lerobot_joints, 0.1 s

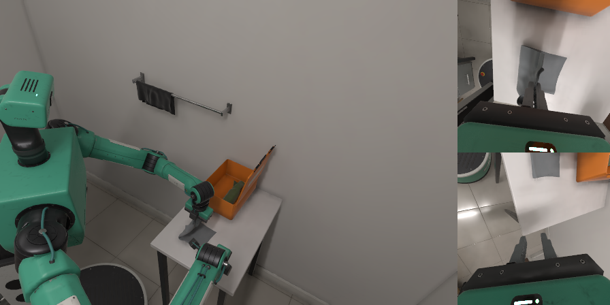R joints 74 71 -81 118 79 -61 -83, 556 -314 160, 33 27 -90, 69 59 43, 31. L joints 57 4 -65 87 -123 112 -70, 540 -53 91, -6 8 -99, 63 -77 -11, 3. Torso joints 655. Base. Camera 312 -755 1063, 35 71 -61, 93 -36 10
{"right_j1.pos": 73.8, "right_j2.pos": 71.1, "right_j3.pos": -81.2, "right_j4.pos": 117.5, "right_j5.pos": 78.8, "right_j6.pos": -61.4, "right_j7.pos": -83.2, "right_grip.pos": 28, "left_j1.pos": 57.4, "left_j2.pos": 4.4, "left_j3.pos": -65.4, "left_j4.pos": 87.1, "left_j5.pos": -123.4, "left_j6.pos": 112.2, "left_j7.pos": -69.9, "left_grip.pos": 3, "t1.pos": 654.5, "forward.pos": 0.0, "left.pos": 0.0, "turn_left.pos": 0.0}

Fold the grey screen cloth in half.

{"right_j1.pos": 73.7, "right_j2.pos": 71.1, "right_j3.pos": -81.2, "right_j4.pos": 117.6, "right_j5.pos": 78.8, "right_j6.pos": -61.3, "right_j7.pos": -83.1, "right_grip.pos": 28, "left_j1.pos": 61.2, "left_j2.pos": 1.8, "left_j3.pos": -70.3, "left_j4.pos": 79.4, "left_j5.pos": -118.9, "left_j6.pos": 111.5, "left_j7.pos": -70.3, "left_grip.pos": 4, "t1.pos": 655.3, "forward.pos": 0.0, "left.pos": 0.0, "turn_left.pos": 0.0}
